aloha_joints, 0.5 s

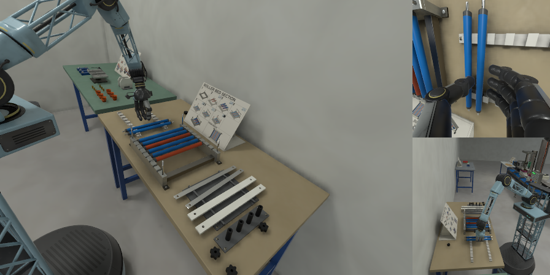R joints 2 54 14 96 -40 50 -29, 716 16 924, -14 -33 -94, 34 87 -35, 26, tips 0 -26 175, 30 24 178, 0 24 179, -30 24 178. Torso joints 650. Base. Camera -107 -816 1519, 76 37 -53, 49 -87 10
[0.029, 0.948, 0.253, 1.667, -0.695, 0.874, -0.510, 0.17, 0.000, -0.026, 0.175, 0.030, 0.024, 0.178, 0.000, 0.024, 0.179, -0.030, 0.024, 0.178, 0.650, 0.000, 0.000, 0.000]

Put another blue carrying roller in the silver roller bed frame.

[0.030, 0.961, 0.245, 1.669, -0.703, 0.856, -0.506, 0.18, 0.000, -0.026, 0.175, 0.030, 0.024, 0.178, 0.000, 0.024, 0.179, -0.030, 0.024, 0.178, 0.650, 0.000, 0.000, 0.000]
